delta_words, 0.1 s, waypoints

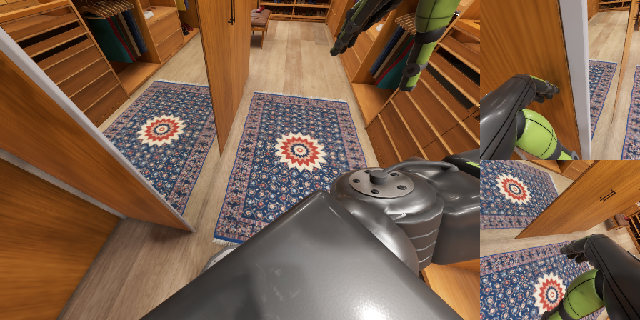R 193 106 257, 8 99 10, -48 -5 87, 96, tips 15 -12 123, 21 106 124, 4 106 125, -13 107 122, -28 104 102. L -374 107 229, 32 86 39, 53 17 -83, 96, tips 15 12 123, 21 -106 124, 4 -106 125, -13 -107 122, -28 -104 102. Camera 1337, 0 81 59, 100 0 0

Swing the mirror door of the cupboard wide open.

R left 1 up 1 near 2 L right 10 away 10
